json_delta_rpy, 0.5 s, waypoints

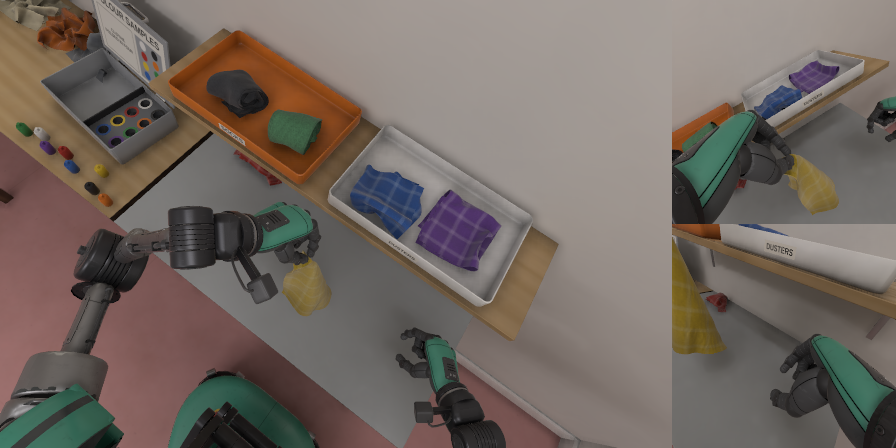R 507 -147 204, -4 48 -88, 93 34 14, 16, tips 15 25 124, 15 68 125, 6 43 74, -10 40 66, -22 39 59. L 487 103 401, 7 -30 -95, -98 15 -12, 0, tips 16 -40 123, 16 -55 124, 7 -45 63, -10 -43 56, -22 -42 51. Base. Camera 322 3 978, 38 15 -91, 58 -81 11

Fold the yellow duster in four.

{"right": {"grip": 0.17, "thumb": {"thumb_x": -0.2, "thumb_y": -0.2, "thumb_z": 0.0}, "index": {"index_x": -0.3, "index_y": 0.4, "index_z": 0.0}, "middle": {"middle_x": -0.1, "middle_y": 0.7, "middle_z": 0.5}, "ring": {"ring_x": 0.0, "ring_y": 0.1, "ring_z": 0.1}, "little": {"little_x": 0.2, "little_y": 0.0, "little_z": 0.1}}, "left": {"position": {"x": 7.6, "y": 1.2, "z": 0.1}, "rotation": {"roll": -1.8, "pitch": -0.9, "yaw": 18.7}, "thumb": {"thumb_x": 3.0, "thumb_y": -23.3, "thumb_z": -10.7}, "index": {"index_x": 5.0, "index_y": 24.1, "index_z": -12.1}, "middle": {"middle_x": 0.0, "middle_y": -0.1, "middle_z": 0.0}, "ring": {"ring_x": -0.2, "ring_y": 0.6, "ring_z": 0.4}, "little": {"little_x": 0.7, "little_y": 0.5, "little_z": 0.8}}}
